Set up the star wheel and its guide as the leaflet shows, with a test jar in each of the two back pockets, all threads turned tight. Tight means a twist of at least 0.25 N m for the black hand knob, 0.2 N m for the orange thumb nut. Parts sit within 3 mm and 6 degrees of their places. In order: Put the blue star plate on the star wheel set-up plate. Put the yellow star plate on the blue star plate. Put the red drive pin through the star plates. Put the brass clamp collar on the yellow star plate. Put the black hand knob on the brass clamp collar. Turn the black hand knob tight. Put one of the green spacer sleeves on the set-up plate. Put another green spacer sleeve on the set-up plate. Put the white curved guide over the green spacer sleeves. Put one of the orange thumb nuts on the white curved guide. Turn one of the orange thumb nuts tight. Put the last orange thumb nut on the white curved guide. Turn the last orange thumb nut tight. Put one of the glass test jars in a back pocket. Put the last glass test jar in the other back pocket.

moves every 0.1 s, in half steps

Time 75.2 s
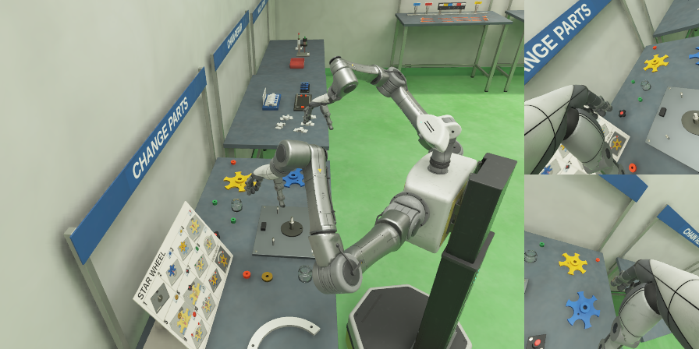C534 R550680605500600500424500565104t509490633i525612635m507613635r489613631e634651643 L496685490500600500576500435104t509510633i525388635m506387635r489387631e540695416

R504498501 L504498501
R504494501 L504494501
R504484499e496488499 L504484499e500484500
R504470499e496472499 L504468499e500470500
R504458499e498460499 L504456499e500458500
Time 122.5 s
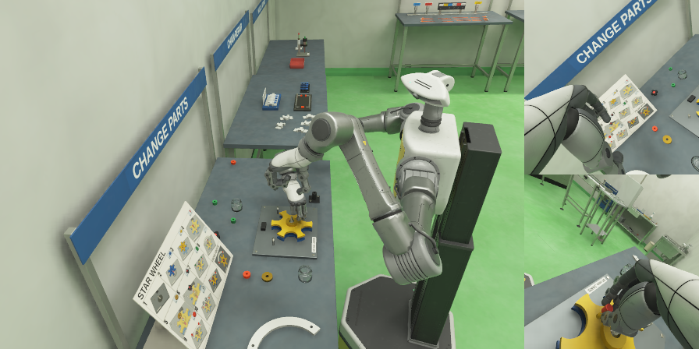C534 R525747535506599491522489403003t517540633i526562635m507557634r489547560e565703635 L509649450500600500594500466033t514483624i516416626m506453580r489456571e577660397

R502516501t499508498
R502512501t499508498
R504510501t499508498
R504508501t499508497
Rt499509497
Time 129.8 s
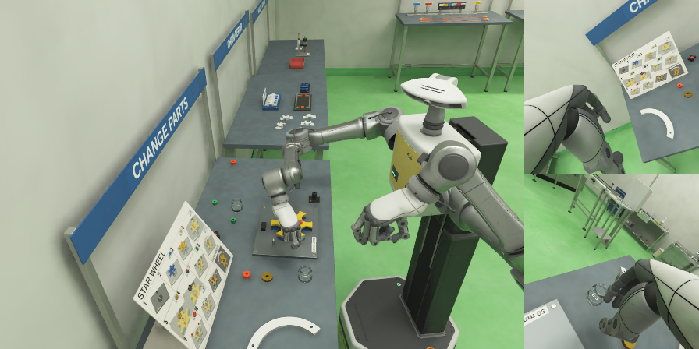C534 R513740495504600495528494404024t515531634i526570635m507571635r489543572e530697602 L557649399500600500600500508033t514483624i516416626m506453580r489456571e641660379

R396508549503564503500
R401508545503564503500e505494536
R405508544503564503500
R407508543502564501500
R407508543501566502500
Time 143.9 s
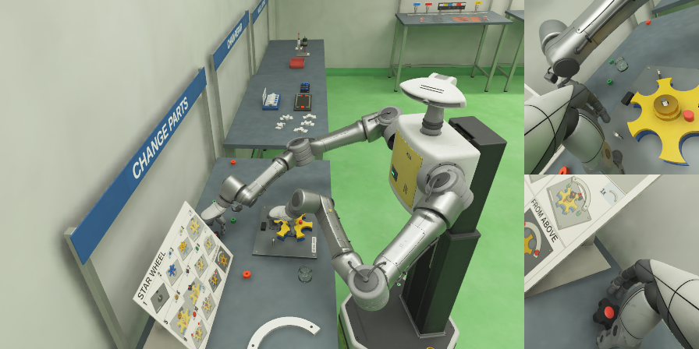C534 R437761527500600500406500467058t513514634i526588635m507589635r489543572e531703591 L505744510501600503584500446031t514482623i516417624m507453580r489457571e564712418

Ri500495500m500495500 L452500391496488501500
R503498503t501504500i500495500m500495500 L453500393496490501500
Ri500495500m500495500 L453500395496490501500
Rt501504500i500495500m500495500 L457498400497492503500
Rt501504500i500495500m500495500 L465500419499494502500
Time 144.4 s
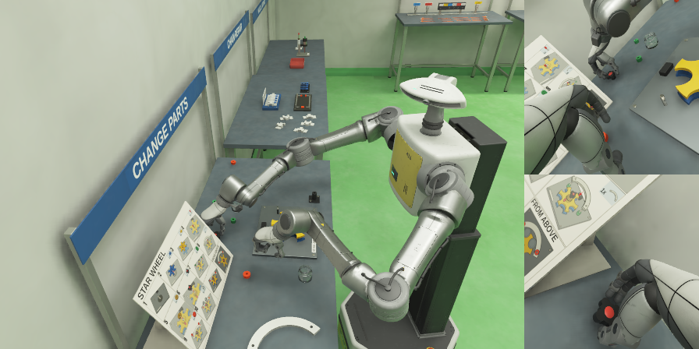C534 R437761527500600500406500467045t513519634i526581635m507581635r489543572e532703591 L492744482500600501588500453031t514482623i516417624m507453580r489457571e573706405

Rt501504500i500495500m500495500 L476500441498496501500
Rt501504500i500495500m500495500 L487498471
Rt501504500i500495500m500495500
Rt501504500i500495500m500495500
Rt501504500i500495500m500495500 L503498503
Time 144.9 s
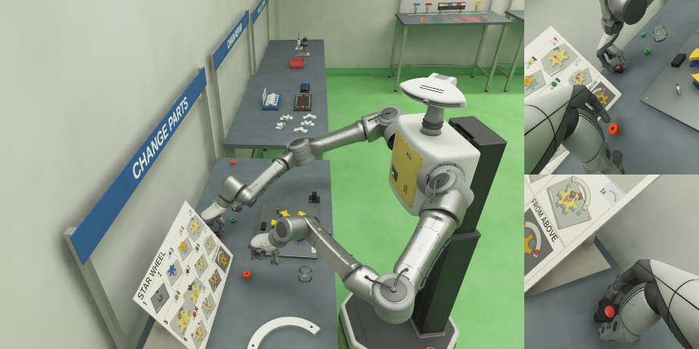C534 R437761527500600500406500467033t514524634i526573636m507574636r489543572e532703591 L489744476500600500589500454031t514482623i516417624m507453580r489457571e575704403

Rt500499500i500495500m500499500
Rt501509498i499497499m500496498r500500499
Rt502525493i498490497m500489496r500500497
Rt505540485i497484494m499483492
Rt505541484i498481493m499481492r500500497
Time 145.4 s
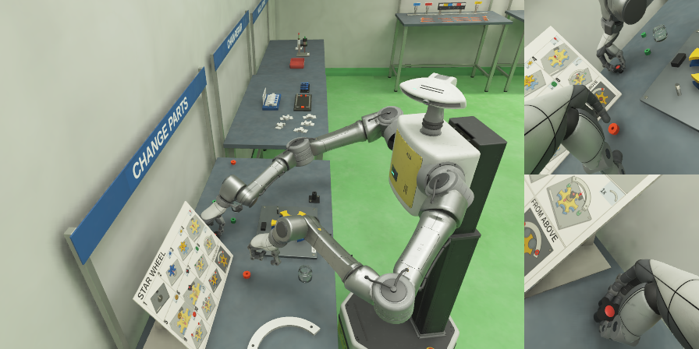C534 R437761527500600500406500467029t515527633i525572635m506573635r489544569e532703591 L489745476500600500589500454031t514482623i516417624m507453580r489457571e575704403

Rt504537486r500500497
Rt502529490i499485495m500485494r500500497
Rt502529491i498486496m500485495r500500497
Rt502529491r500500497 L501498502
R505496503t502529491r500501497
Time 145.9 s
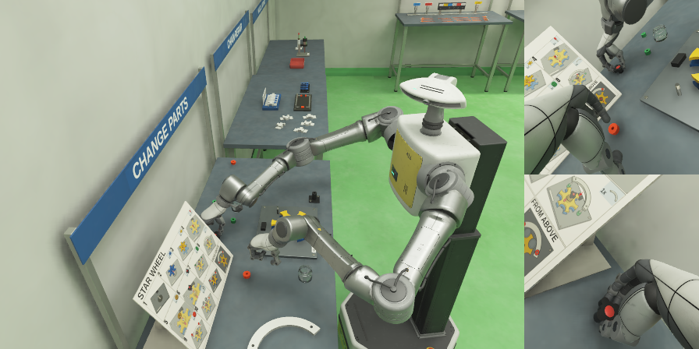C534 R437761527500600500406500467029t515527634i526571635m507573635r489544564e532703591 L489745476500600500589500454031t514482623i516417624m507453580r489457571e575704403

Rt502529491m499485494r500501497
Rt502529491
Rt502529491r500501498
Rt502529491
Rt502529491r500501499 Lt500500501i500498501
Rt502530491r499501499 Lt499505506i501492507m499499512
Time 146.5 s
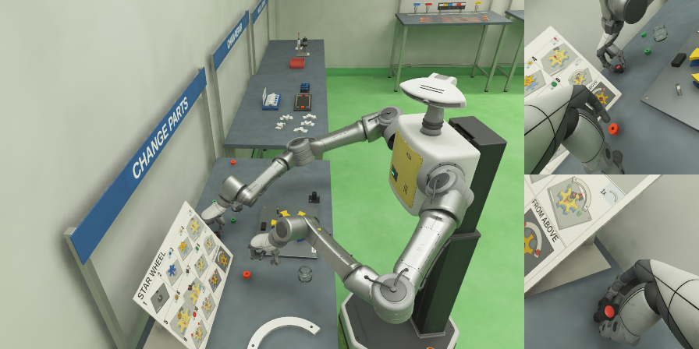C534 R437761527500600500406500467029t515526634i526571635m507573635r489546561e532703591 L489745476500600500589500454032t514483623i516416625m507453581r489457571e575704403

Rt502530491 Lt497515511i503482511m498485537
Rt502529491 Lt496521509i507476508m499461550
Rt502529490 Lt496522504i506480503m501438540
Rt502530490 Lt498513500i506490500m502454518
Rt502529490 Li504497500m502473503
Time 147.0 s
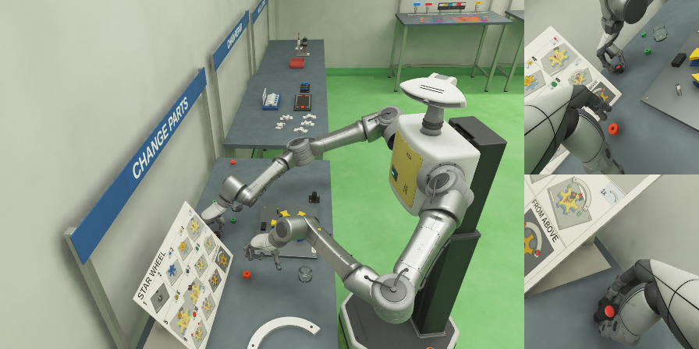C534 R437761527500600500406500467029t515527634i526571635m507573635r488546560e532703591 L489745476500600500589500454101t509508634i524387635m507396635r489457571e575704403

Rt502529491 Lt500502499m500489500
Rt502529491 Lm500493500
R503496503t502529491 Lt500497500i500501500m500502500
R507476502500498500500t502529490 Lt501493501i500505501m500508500
R511452503500494500500t502529490 Lt501490501i500508500m500511500
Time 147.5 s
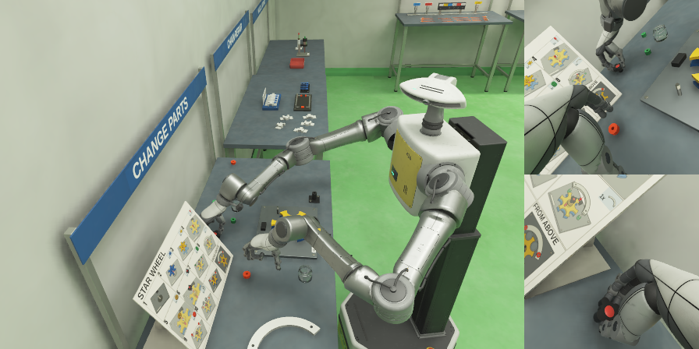C534 R438758527500600500406500466029t515527634i526571635m507573635r488546560e531703592 L489745476500600500589500454096t510505634i526391636m507394635r489457571e575704403

R538438507500486500500t502529490 Lt502490500i500509500m500511500
R568440511500476500500t502529491e501482579 Lt502490500i500510500m500511500
R596450514500466500500t503533488i498484495m499483493e506486594 Lt502490500i500510500m500511500
R613460514499456498500t504537486i497482494m498481492e515488596 Lt502489500i500511500m500511500
R624472515499448496500t504541483i497480493m498479491e520492592 Lt502489500i500511500m500511500
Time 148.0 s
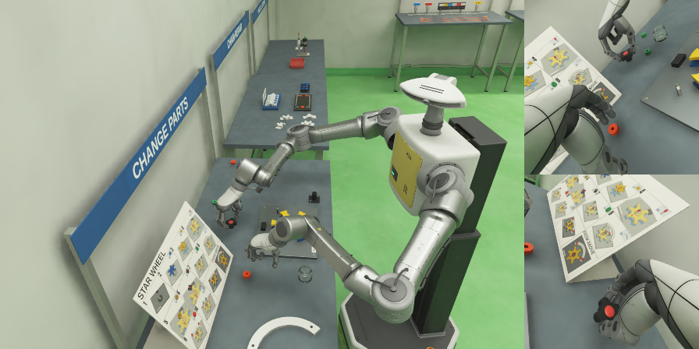C534 R458745529499600500419499441029t515527634i525571635m506573635r488546560e533699613 L489744476500600500589500454062t512488634i526408635m507411635r489457571e575704403

R626478514499444498500t504540483e521488583 Lt502489500i500511500m500511500
R627482513499442498500t504540484 Lt501492500i500511500m500505500
R627482513501442496500t504540484m500480491 Lt500498500i500505500m500504500
R628484515501444496500t504540484 Lt500498500i500504500
R626484514499446496500t504540483 Lt500497500i500502500m500503500
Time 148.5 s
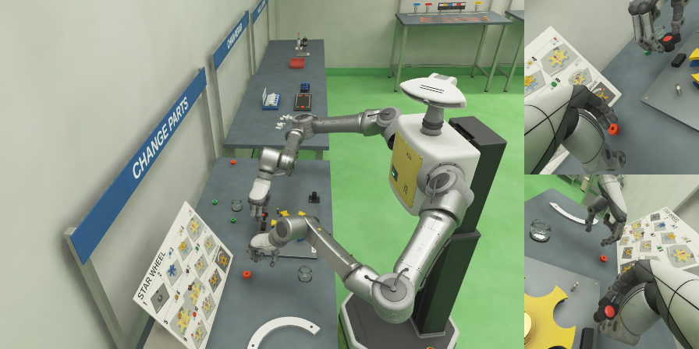C534 R491741533498600500457499410029t515527634i525571635m506573635r488546560e539695633 L489745476500600500589500454044t514480634i526419636m507420635r489457571e575704403

R626484514499450496500t504540483 Lt500501500i500501500m500501500
R621484513501456496500t504540483 Lt500499500i500501500
R604486512501466498500t503540484 Lm500499500
R582490508501478498500t503540484
R550494506499488496500t503540484
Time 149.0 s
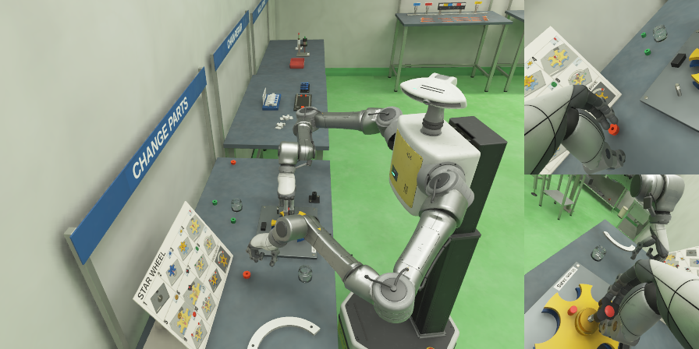C534 R516737535499600500486500401029t515527634i525571635m507573635r488546560e545692644 L489744476500600500589500454042t514478634i526421635m507420635r489457571e575704403

R521498502t503540484
R504500501499498498500t503538484
R502500499t501531489i499485495m499484493r500501499
Rt501528491i499486496m499485494 L502498501
Rt501529491
Rt501529491r500500501
R502498499t501529490
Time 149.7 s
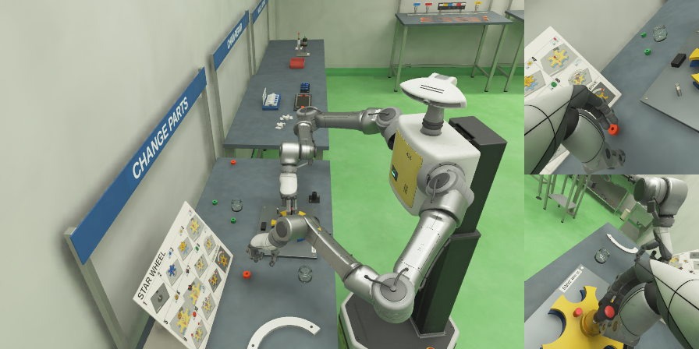C534 R517737535500600500488500401029t515526634i526571635m506572635r488547559e545692644 L489745476500600500589500454042t514478634i526421635m507420635r489457571e575704403

Rt501529490m500486494
Rt501529490
Rt501529491
Rt501529491
R502502499t501529491
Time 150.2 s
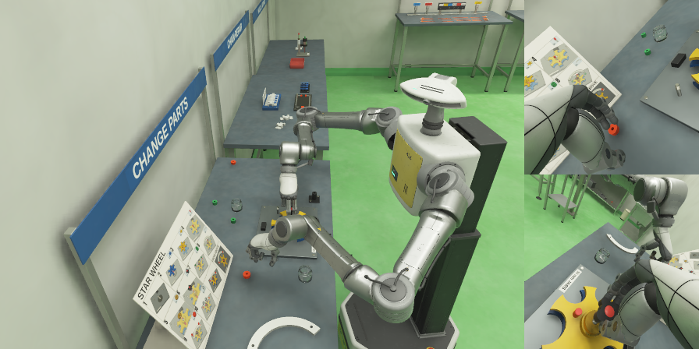C534 R517737535500600500488500401029t515526634i526571635m507573635r488547560e545692644 L489745476500600500589500454042t514478634i526421635m507420635r489457571e575704403

R501510502501500498500t501529491
R499516502t501529491
R501516502499500498500t501529491
R502514501t501529491
R502512501t501529491
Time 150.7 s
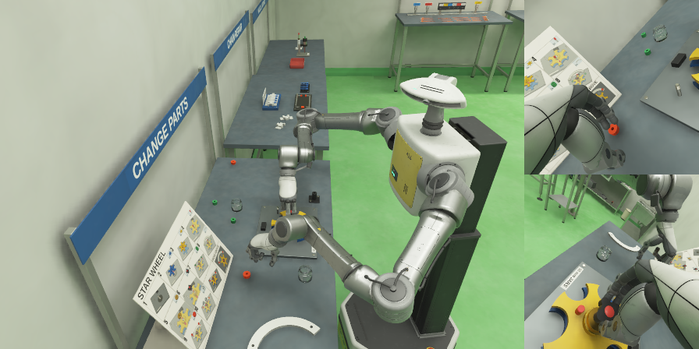C534 R517741535502600500488500401029t515526634i526571635m507573635r488547560e545694644 L489745476500600500589500454042t514478634i526421635m507420635r489457571e575704403

R502510501t501529491
Rt501529491
Rt501533488i498484494m499483493
Rt502537486i497482494m499482493
Rt503540483i497480493m499480491
R502498501500508500500t503540483
R502498501500528500500t502540483
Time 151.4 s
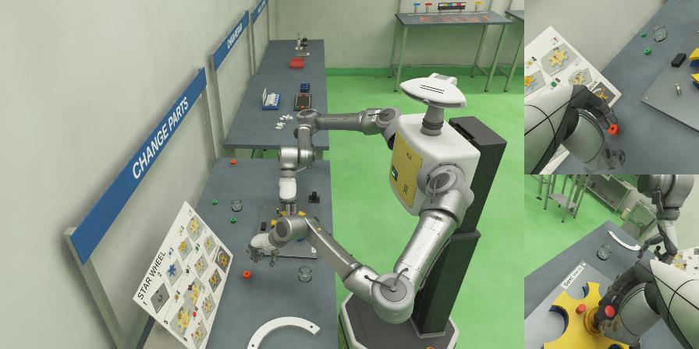C534 R517743535502600500486500401029t515527634i526571635m506573635r488547560e546696644 L489745476500600500589500454042t514478634i526421635m507420635r489457571e575704403

R503500503500550500500t502540483
R503500503500574500500t501536486i497482494m500481492
R503500503500588500500t502539484i497480493m500479491
R502500501500594500500t502539484i497479493m499479491
R502500501500596500500t502539484
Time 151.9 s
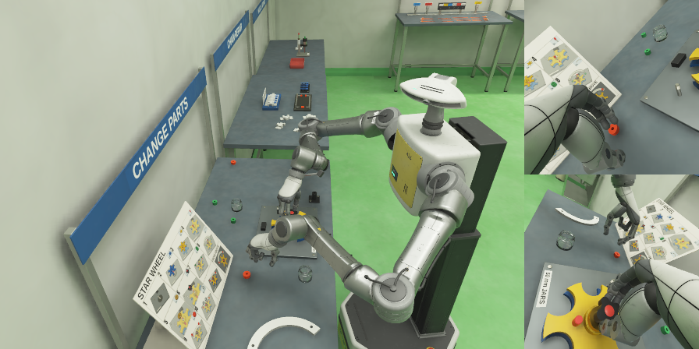C534 R517743536502600498429500429029t515527634i526571635m508573635r488547560e548707641 L489745476500600500589500454042t514478634i526421635m507420635r489457571e575704403

R504500501502598499500t502539484i497480493
R504500501502596501500t502539484e476546413
R504500501502596501500t502539484e471530406
R504500501502590499500t502539484e465502412
R504500499502574499500t502539484e452448437
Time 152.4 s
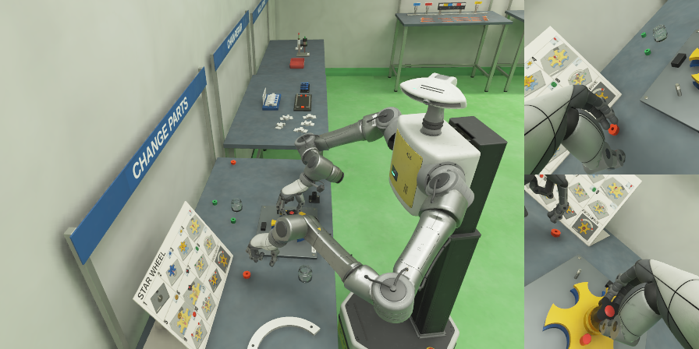C534 R517743536500600497400500506029t515527634i525572635m507573635r488547560e542716622 L489745476500600500589500454042t514478634i526421635m507420635r489457571e575704403

R504500499502552499500t500525492i499487496m500487495e451414463
R504500499502526499500t500504499i500498499m500498499e469434480
Rt500499500i500501500m500501500
hold
Rt500499500i500501500
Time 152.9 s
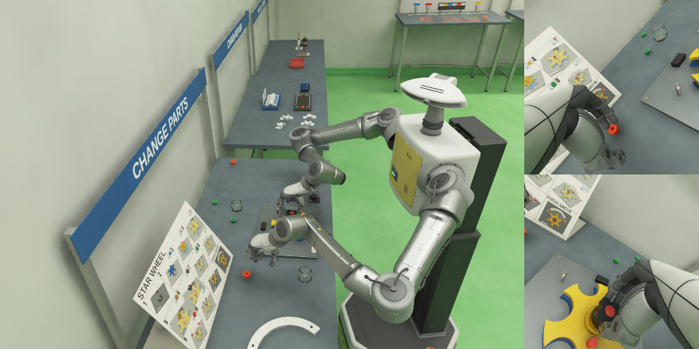C534 R517743536499600498405500530033t514525634i525574635m507575635r488547560e536705617 L489745476500600500589500454042t514478634i526421635m507420635r489457571e575704403

Rm500501500
Rt499497500i500504500m500503500
R502498501t499494500i500508500m500507500r500498504
Rt499492500i500511500m500511500r500499505
Rt499493500m500508500r500499506
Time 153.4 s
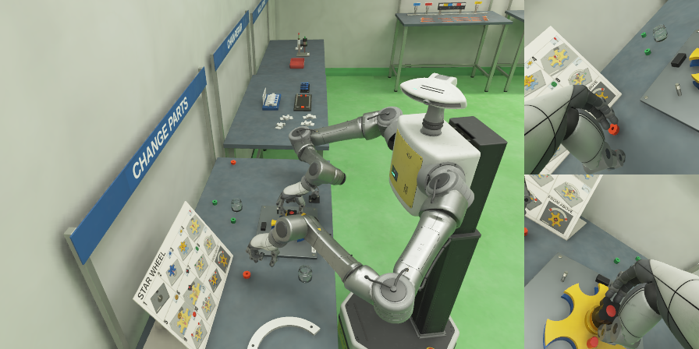C534 R517743536500600498404500529046t514520634i525582635m507582635r488545564e536705617 L489745476500600500589500454042t514478634i526421635m507420635r489457571e575704403

Ri500504500m500503500r501499506
hold
R499498502r501498504
R490498501502500499500e494484502
R485498498504500499500e490474495
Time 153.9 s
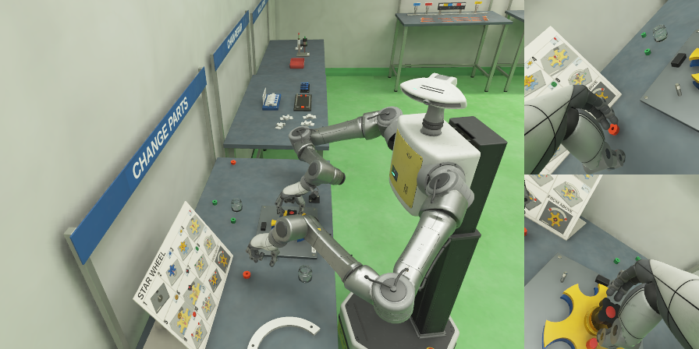C534 R516743536500600499404500529054t513516634i526586635m507586635r490543571e535704617 L489745476500600500589500454042t514478634i526421635m507420635r489457571e575704403

R487498491502498499500e489470491
R488498483500494500500e488468489
R480498477501488502500t500501500e486456494
R471498480500486500500t500502500e488454493
R464498490498486501500t501503500e494464508
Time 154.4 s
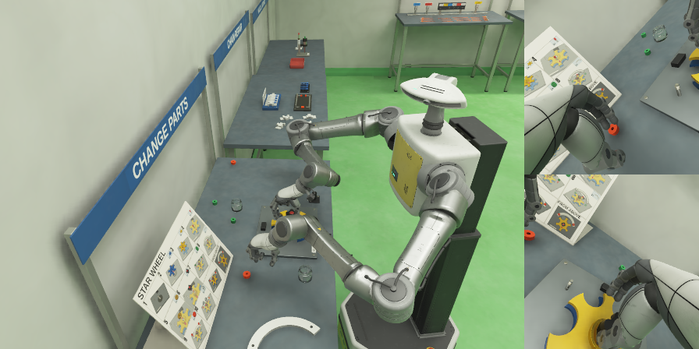C534 R511743532500600501403500522056t512513634i526586635m507586635r490543571e532694615 L489745476500600500589500454042t514478634i526421635m507420635r489457571e575704403

R461498502498486501500t501504500
R465498517498486501500t501505500
R475498528500486500500t501506500
R487500540500486500500t501505500
R500500542498486501500
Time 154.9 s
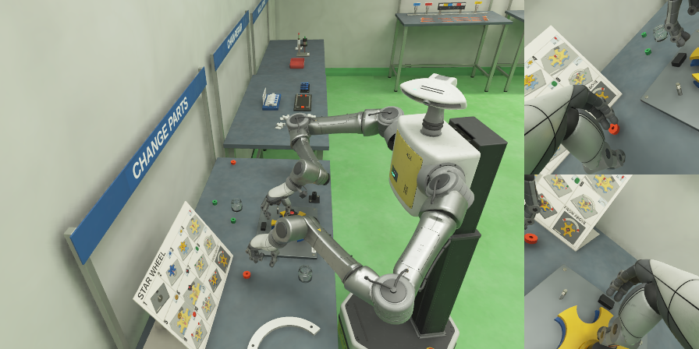C534 R503743535501600500401501510050t513519634i526586635m507586635r490543571e533690622 L489745476500600500589500454042t514478634i526421635m507420635r489457571e575704403

R514500540499486502500
R526500532501484502500t500498500
R537500518500484500500t499497500
R542500506499486498500t499495500
R542502493500486500500t499493501
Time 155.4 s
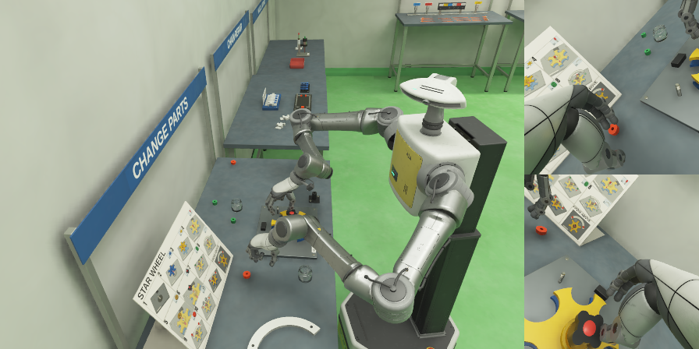C534 R509743541500600500400500498047t514522634i526586635m507586635r490543571e537690631 L489745476500600500589500454042t514478634i526421635m507420635r489457571e575704403

R539500478500486500500t499492501e498518488
R531500465500486500500t499493500
R521500458500486500500t499495500 L502498499
R506500456500486500500
R494498460500486500500t500499500
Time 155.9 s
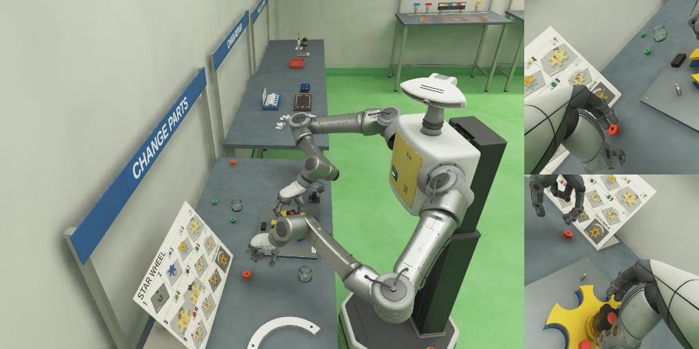C534 R515743533500600500401500485059t512511634i526586635m507586635r490543571e536693626 L489745476500600500589500454042t514478634i526421635m507420635r489457571e575704403

R479498467500486500500t500503500
R472498475498486501500t501505500
R465498488498486501500t501507500
R463498503498486501500t502509500
R465498517500486500500t502509499
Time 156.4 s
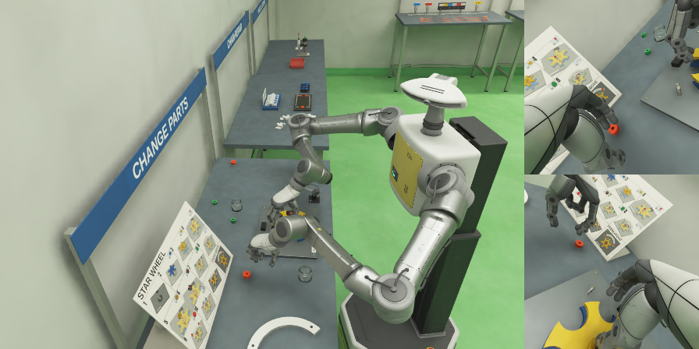C534 R508743526500600500404500472058t512511634i526586635m507586635r490543571e534691624 L489745476500600500589500454042t514478634i526421635m507420635r489457571e575704403

R470498532501486502500t501509499e511482536
R483500541498484501500
R495500537498486501500
R501498523t500499500
R503498510t499497501
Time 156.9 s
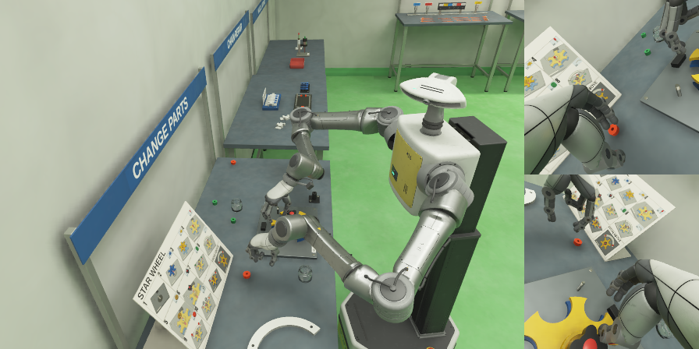C534 R503743533500600500408500462047t514522633i526586635m507586635r490543571e537688632 L489744477500600500589500454042t514478634i526421635m507420635r489457571e575704403

Rt499495501
Rt499494501
R508500506500498500500t499493500
R516500518500492500500t499493500
R528500525500488500500t499492500
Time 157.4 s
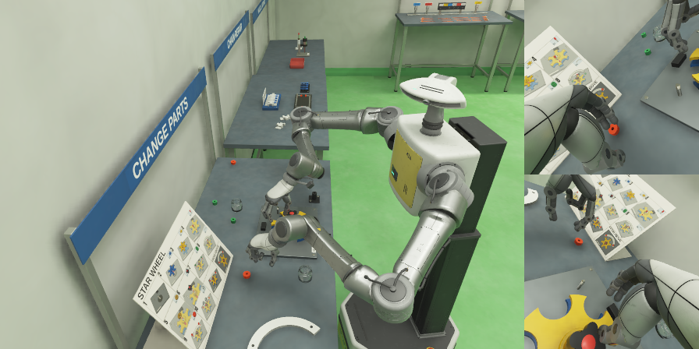C534 R504743534500600500409500460050t514520634i526586635m507586635r490543571e538688634 L489745476500600500589500454042t514478634i526421635m507420635r489457571e575704403

R537500520500486500500t499492500
R543500510500486500500t499492501
R544500495500486500500t499493501
R540500481500486500500
R532500469500486500500t500499500
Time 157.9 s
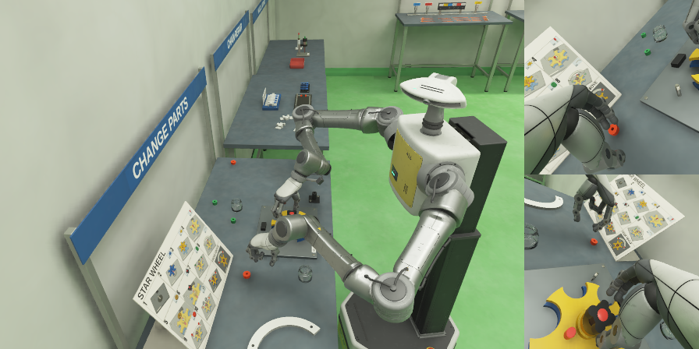C534 R513744536500600500414500449058t512511635i526586635m507585635r490543571e541689638 L489744477500600500589500454042t514478634i526421635m507420635r489457571e575704403

R522500462500486500500t500502500e485502471
R510498457500486500500t501503500e482496468
R496498459500486500500t501505499
R483498463498486501500t501507499
R472498475498486501500t502510499
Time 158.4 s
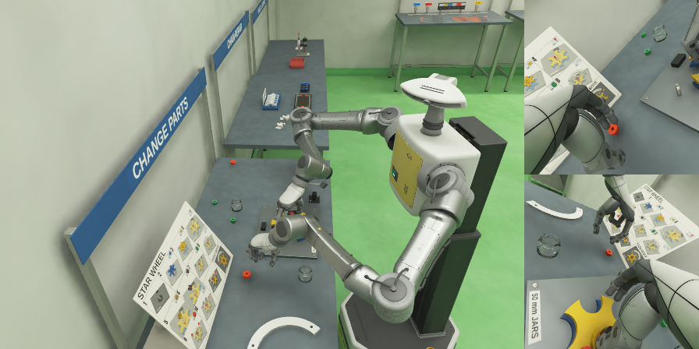C534 R515744525500600500422500438061t512508634i526586635m507586635r490543571e537688631 L489744476500600500589500454042t514478634i526421635m507420635r489457571e575704403

R463496488500486500500t502511500
R463496503500486500500t501509500
R462498520498486501500t501506500
R473500529498486501500
R486498536499486502500
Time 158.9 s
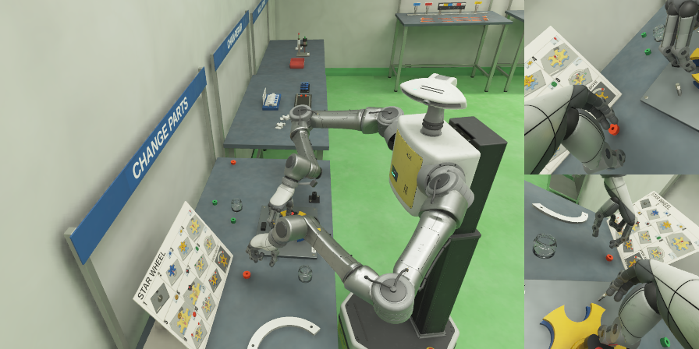C534 R507744526500600500430500429048t514521634i526586635m507586635r490543571e537685632 L489745476500600500589500454042t514478634i526421635m507420635r489457571e575704403

R500498540500486500500t500498500
R512500540500486500500t499496501
R525500534500484500500t499494501
R537502526500484500500t499492501e514486527
R546502513500486500500t498490501
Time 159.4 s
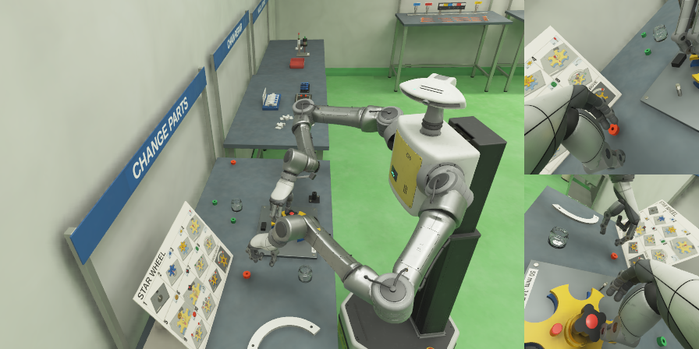C534 R509744534500600500440500420048t514521634i526586635m507586635r490543571e541681641 L489745476500600500589500454042t514478634i526421635m507420635r489457571e575704403

R549500497500486500500t499491500
R545500484500486500500
R536500472499486498500
R523500466499488498500
R511498461500488500500t500503500
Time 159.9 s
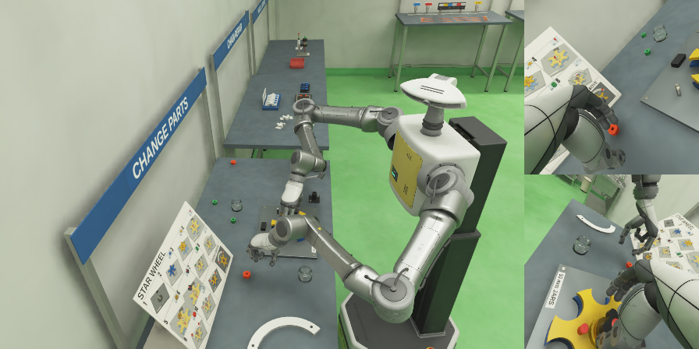C534 R519744529500600500451500413060t512509634i526586635m507586635r490543571e540682639 L489744477500600500589500454042t514478634i526421635m507420635r489457571e575704403

R498498461500486500500t501506500
R485498465500486500500t501507500
R475498474500486500500t501509500
R463498488499486502500t502511500
R456500505499484502500t501509500
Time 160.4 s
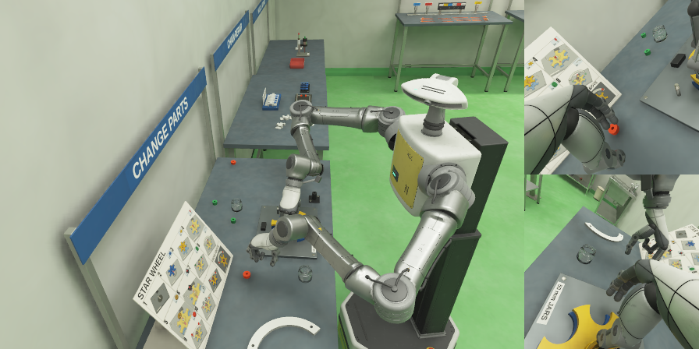C534 R516744521500600500461500408053t513516634i526586635m507586635r490543571e536680632 L490744476500600500589500454042t514478634i526421635m507420635r489457571e575704403

R464502519500484500500
R475498528500484500500
R488496537498486501500t500499500e508470520
R500498540498486501500t499496500
R513500542500486500500t499494500
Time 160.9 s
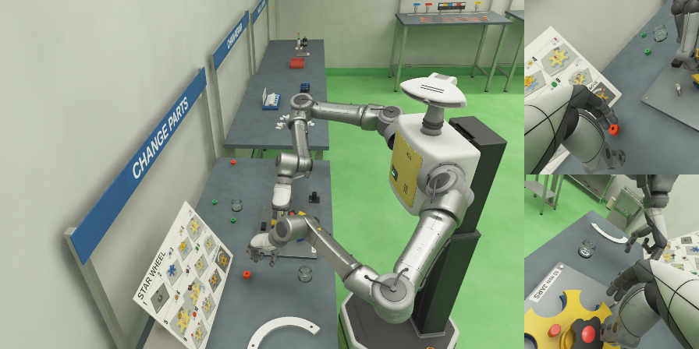C534 R510744527500600499474499403046t514523634i526586635m507586635r490543571e538672635 L489744476500600500589500454042t514478634i526421635m507420635r489457571e575703403

R524502537502486499500t499492500
R538502528502486499500t498490500
R546500520500488500500t499492500
R540500509500490500500t499495500
R525500505500492500500
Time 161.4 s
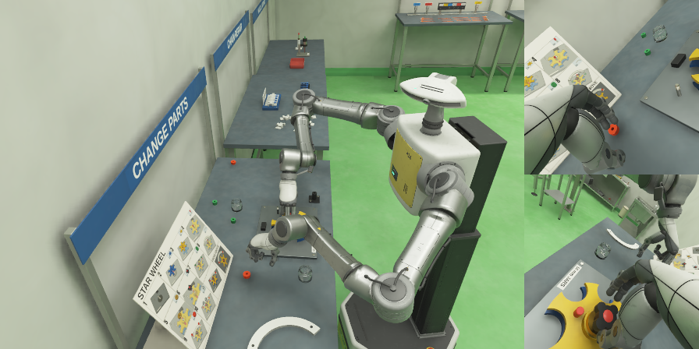C534 R517744533499600500486500401057t512513634i526586635m507586635r490543571e541670641 L489744477500600500589500454042t514478634i526421635m507420635r489457571e575704403

R505500511t500500501
R492498515t500502501
R493498512t501503500
Rt501503500
hold
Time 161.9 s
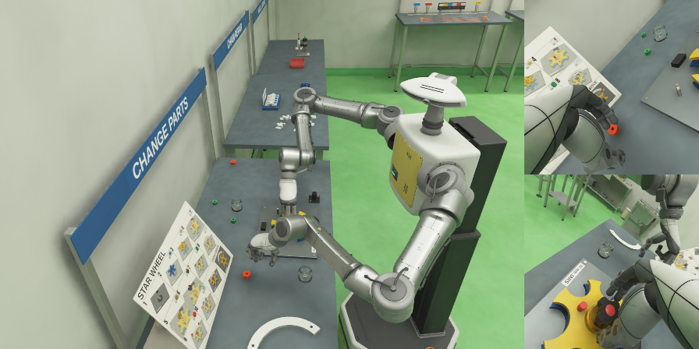C534 R517744535500600500488500401054t513515634i526586635m507586635r490543571e542669642 L489744477500600500589500454042t514478634i526421635m507420635r489457571e575704403

hold
R502498499500484500500
R501500498500468500500
R501500498500460500500
R501500498500462500500t500502500i500498500m500498500
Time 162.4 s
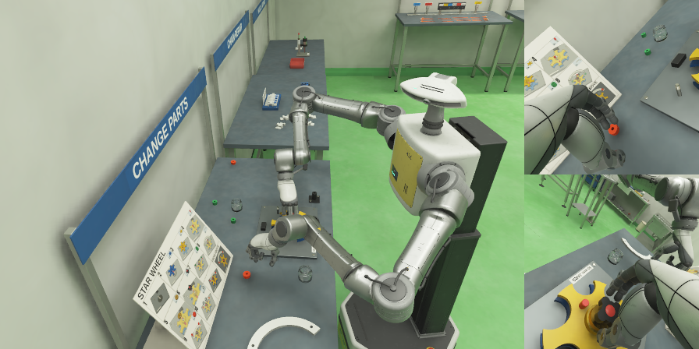C534 R517745535500600500509500400054t513516634i526586635m507585635r490543571e540666639 L489745476500600500589500454042t514478634i526421635m507420635r489457571e575704403

R502498499500476500500t501505500i500495500m500495500
Rm500495500
Rt501504500i500495500m500495500
Rt501504500i500495500m500495500
Rt501504500i500495500m500495500
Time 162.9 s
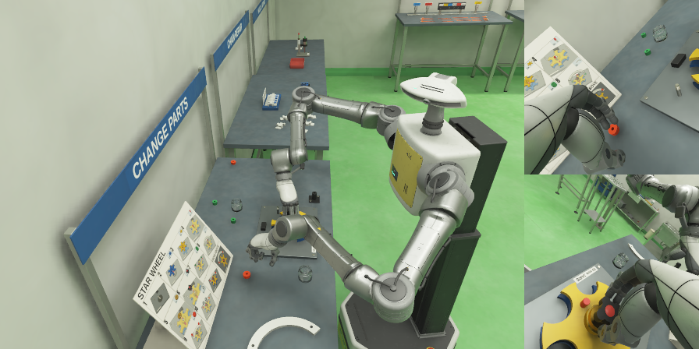C534 R517745535500600500516500401040t514521634i526578635m507578635r490543571e539666637 L489744477500600500589500454042t514478634i526421635m507420635r489457571e575704403

Rt501504500i500495500m500495500
Rt500499500i500495500m500495500
Ri500495500m500495500
Ri500495500m500495500
Ri500495500m500500499
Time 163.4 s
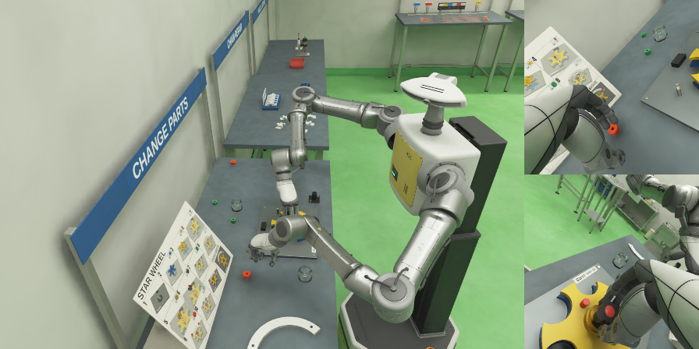C534 R517745535500600500516500401035t514520634i526572636m507572636r490543571e539666637 L489745476500600500589500454042t514478634i526421635m507420635r489457571e575704403

Rt501510498i500497499m500496498
Rt503527493i499490496m500489495r500501498
Rt504540486i497483493m499482492r500500497
R502498501500502500500t504541485i497480493m499480491r500500497
R501496502500514500500t504539485i497480493m499479491r500500497
